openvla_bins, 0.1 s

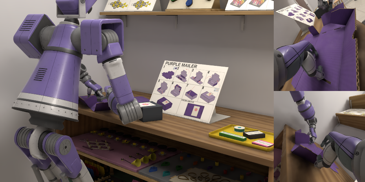R -156 53 2119, -6 61 79, -20 -78 59, 21, tips 15 23 104, 16 75 108, 7 44 74, -10 41 66. L -252 68 2356, 7 97 24, -90 -4 44, 26, tips 14 -18 106, 16 -75 107, 7 -43 74, -10 -41 66. Base. Camera 524, 0 -98 -19

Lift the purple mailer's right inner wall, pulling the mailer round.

127 127 130 128 128 128 63 128 127 128 128 128 128 128 128 128 128 128 128 128 128 128 128 128 128 73 129 128 128 128 128 128 128 128 128 128 128 128 128 128 128
